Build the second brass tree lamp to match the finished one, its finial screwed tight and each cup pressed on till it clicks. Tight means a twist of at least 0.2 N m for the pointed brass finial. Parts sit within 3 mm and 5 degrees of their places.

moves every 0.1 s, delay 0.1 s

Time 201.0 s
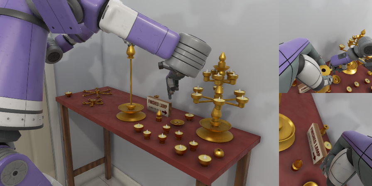C516 R534575493500600500494500600000t521544580i518548625m506544574r490540566e529517396 L490519508526576441408501461000t516464623i516446624m507455563r490457556e396528517

hold
L499510500
L499521500
L499529500
L500530500
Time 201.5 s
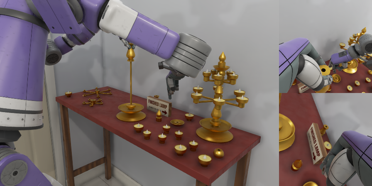C516 R534575493500600500494500600000t521544580i518548625m506544574r490540566e529517396 L490523508526576440408501461000t516464623i516446624m507455563r490457556e395530515

L500534500
L500535500
L499539500
L499543500
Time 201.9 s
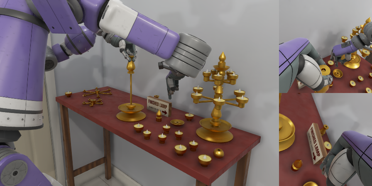C516 R534575493500600500494500600000t521544580i518548625m506544574r490540566e529517396 L490538508526576440408501462000t516464623i516446624m507455563r490457556e391536511

L500544500
L500545500
L500542500
L499539500
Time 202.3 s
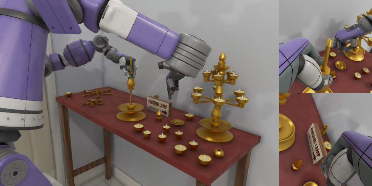C516 R534575493500600500494500600000t521544580i518548625m506544574r490540566e529517396 L490557508526576440408501462000t516464623i516446624m507455563r490457556e387543505

L499531500
L500521500
L500515501
L500511500
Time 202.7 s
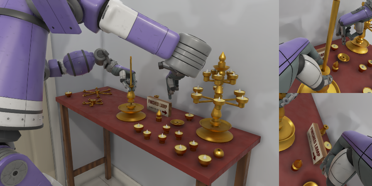C516 R534575493500600500494500600000t521544580i518548625m506544574r490540566e529517396 L490572508526576440408501462000t516463623i516446624m507455563r490457556e387546501

L500505500
hold
L499500501
hold
L500501500500500500500t501490497i501508497
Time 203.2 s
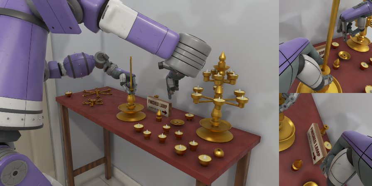C516 R534575493500600500494500600000t521544580i518548625m506544574r490540566e529517396 L490574508526576441408501461000t517463622i516446624m507455563r490457556e387547500

Lt500497499i500503499
Lt500501500i500499500
Lt500502500i500499500
Lt500502500i500498500
R500500500 Lt500502500i500498500
Lt499506500i499492500m500500502r500501501
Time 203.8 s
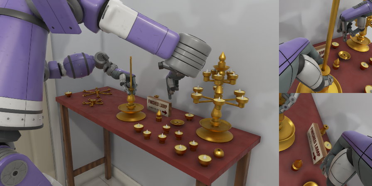C516 R534575493500600500494500600000t521544580i518548625m506544574r490540566e529517396 L490575508526576440408501461001t517466623i516444624m507455563r490457556e387547500

Lt499513501i499483500m500499504r500501505
Lt499516502i499482501m500501507r500503507
Lt499511501m500501504r500502507
Lt499506501m500502507r500501505
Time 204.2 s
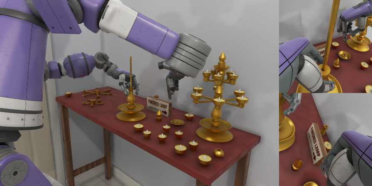C516 R534575493500600500494500600000t521544580i518548625m506544574r490540566e529517396 L490575508526576441408501461023t516479624i515427625m507455568r490459562e387547500

Lm500500503r500500503
Lm500500503r500500502
L500500500m499500504
hold
Lm499500504
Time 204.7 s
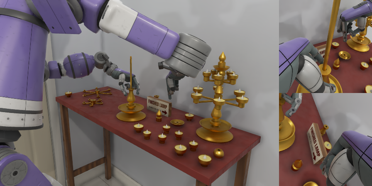C516 R534575493500600500494500600000t521544580i518548625m506544574r490540566e529517396 L490575508526576441408501461027t515483625i515424625m506457574r490460566e386547500

hold
Lm500499502
L500499500
L498492506
L494485515m501499501
L488483528500498500500m501500499
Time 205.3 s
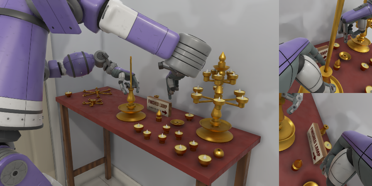C516 R534575493500600500494500600000t521544580i518548625m506544574r490540566e529517396 L490572510526576440408501461028t515483625i515424625m506456576r490460566e386546501

L482485536500496500500m500500498
L479492534501490501500
L478501528502484501500
L478507524502481501500
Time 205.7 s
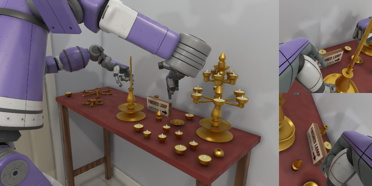C516 R534575493500600500494500600000t521544580i518548625m506544574r490540566e529517396 L482568524532577444413501451028t515483625i515424625m506456575r490460566e381543506

L478507524502481501500
L478507524502481502500
L479507524502481502500
L479507524502481502500
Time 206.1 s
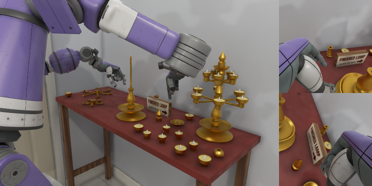C516 R534575493500600500494500600000t521544580i518548625m506544574r490540566e529517396 L473571534544579458430501429028t515483625i515424625m506456575r490460566e371545502

L479507524502481502500
L479508524501481502500
L479508524501481502500
L479508523501480502500
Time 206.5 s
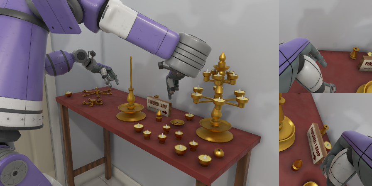C516 R534575493500600500494500600000t521544580i518548625m506544574r490540566e529517396 L464574546552581473453501412028t515483625i515424625m506456575r490460566e365548498

L480507523501481502500
L480507523501481503500
L480507523501481503500
L479507524501480503500
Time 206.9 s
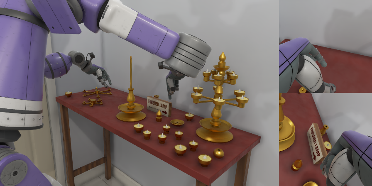C516 R534575493500600500494500600000t521544580i518548625m506544574r490540566e529517396 L455577556555583489479501402028t515483625i515424625m506456575r490460566e364551493

L480508523500481503500
L481508523500481503500
L481507524500481503500
L481507524500481503500
